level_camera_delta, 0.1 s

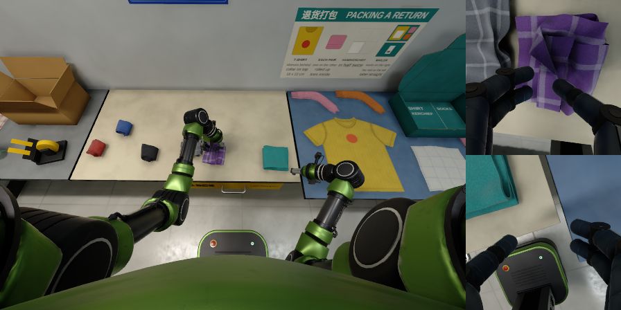R 311 774 305, 0 96 28, 96 7 -26, 55, tips 0 -36 145, 12 36 147, -12 36 147. L -107 808 463, -14 99 2, 98 14 -10, 19, tips 0 18 145, 12 -18 146, -12 -18 146. Base. Head 0 62. Camera 1665, 0 88 47, 100 0 0

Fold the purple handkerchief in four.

R500500500500500500499t500500500i500500500m500500500 L510505497500500498501t500501500i500500500m500500500 B500500500 E501500
